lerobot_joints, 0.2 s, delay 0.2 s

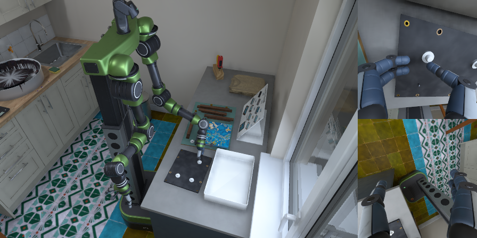R joints 100 -19 125 20 -96 100, 23 -494 195, -35 -1 -94, -89 32 33, 126, tips 0 -75 146, 12 74 147, -12 74 147. L joints -22 4 72 50 -70 89, 431 -25 40, -1 -14 -99, -13 -98 14, 31, tips 0 26 134, 12 -22 131, -12 -22 131. Torso joints 798. Base. Camera 490 -1180 1443, -12 73 -67, 99 14 -3
{"right_j1.pos": 100.3, "right_j2.pos": -19.2, "right_j3.pos": 124.6, "right_j4.pos": 19.9, "right_j5.pos": -95.7, "right_j6.pos": 99.6, "right_grip.pos": 100, "right_thumb_x.pos": 0.0, "right_thumb_y.pos": -74.9, "right_thumb_z.pos": 145.6, "right_index_x.pos": 11.5, "right_index_y.pos": 73.7, "right_index_z.pos": 146.7, "right_middle_x.pos": -11.5, "right_middle_y.pos": 73.7, "right_middle_z.pos": 146.7, "left_j1.pos": -21.7, "left_j2.pos": 4.1, "left_j3.pos": 72.2, "left_j4.pos": 50.1, "left_j5.pos": -70.1, "left_j6.pos": 88.7, "left_grip.pos": 25, "left_thumb_x.pos": 0.0, "left_thumb_y.pos": 26.2, "left_thumb_z.pos": 134.2, "left_index_x.pos": 11.5, "left_index_y.pos": -22.1, "left_index_z.pos": 131.2, "left_middle_x.pos": -11.5, "left_middle_y.pos": -22.2, "left_middle_z.pos": 131.0, "t1.pos": 798.3, "forward.pos": 0.0, "left.pos": 0.0, "turn_left.pos": 0.0}

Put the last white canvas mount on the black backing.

{"right_j1.pos": 100.2, "right_j2.pos": -19.2, "right_j3.pos": 124.5, "right_j4.pos": 19.8, "right_j5.pos": -95.5, "right_j6.pos": 99.7, "right_grip.pos": 100, "right_thumb_x.pos": 0.0, "right_thumb_y.pos": -74.8, "right_thumb_z.pos": 145.6, "right_index_x.pos": 11.5, "right_index_y.pos": 73.6, "right_index_z.pos": 146.8, "right_middle_x.pos": -11.5, "right_middle_y.pos": 73.6, "right_middle_z.pos": 146.8, "left_j1.pos": -8.5, "left_j2.pos": -7.4, "left_j3.pos": 89.6, "left_j4.pos": 48.8, "left_j5.pos": -83.9, "left_j6.pos": 84.6, "left_grip.pos": 22, "left_thumb_x.pos": 0.0, "left_thumb_y.pos": 23.2, "left_thumb_z.pos": 130.2, "left_index_x.pos": 11.5, "left_index_y.pos": -22.8, "left_index_z.pos": 131.1, "left_middle_x.pos": -11.5, "left_middle_y.pos": -22.8, "left_middle_z.pos": 130.9, "t1.pos": 799.0, "forward.pos": 0.2, "left.pos": 0.0, "turn_left.pos": 0.0}
